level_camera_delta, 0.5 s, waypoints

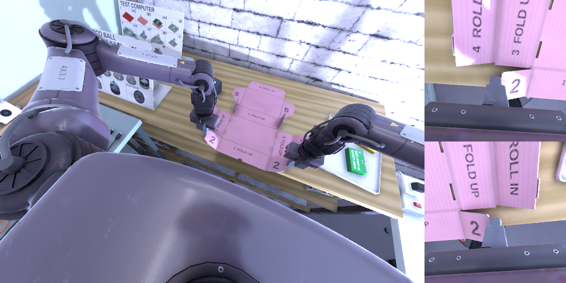R 317 556 185, 1 100 0, 91 -1 -41, 0. L -32 557 341, -1 100 0, 91 1 -41, 0. Base. Head 24 62. Camera 601, 0 89 46, 100 0 0

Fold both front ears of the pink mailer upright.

R505532498500500501500 L495531503500500499501 B500500500
